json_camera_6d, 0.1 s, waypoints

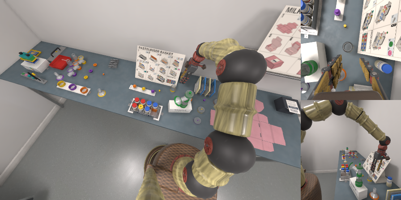R 261 -175 904, -21 46 86, 13 -86 49, 52. Base. Camera 895, 0 -47 -88
{"arm": {"position": [0.261, -0.175, 0.904], "rotation": [-0.968, -0.220, -0.122, 0.133, -0.861, 0.491], "gripper": 0.052}, "base": [0.000, 0.000, 0.000]}

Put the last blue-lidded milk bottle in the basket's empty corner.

{"arm": {"position": [0.324, -0.235, 0.948], "rotation": [-0.964, -0.253, -0.084, 0.183, -0.856, 0.484], "gripper": 0.052}, "base": [0.000, 0.001, 0.000]}
